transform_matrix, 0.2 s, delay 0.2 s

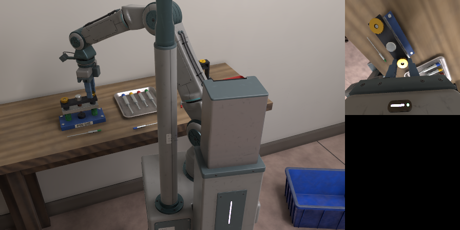R 406 389 122, 0 -1 -100, 97 -25 0, 29. Base. Camera -821 242 808, 82 -12 -56, -15 -99 -1
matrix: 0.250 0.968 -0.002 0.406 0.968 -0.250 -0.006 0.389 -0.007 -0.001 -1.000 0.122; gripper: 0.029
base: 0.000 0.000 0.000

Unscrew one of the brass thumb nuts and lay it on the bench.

matrix: -0.139 0.990 0.000 0.406 0.990 0.139 -0.007 0.389 -0.007 -0.001 -1.000 0.122; gripper: 0.000
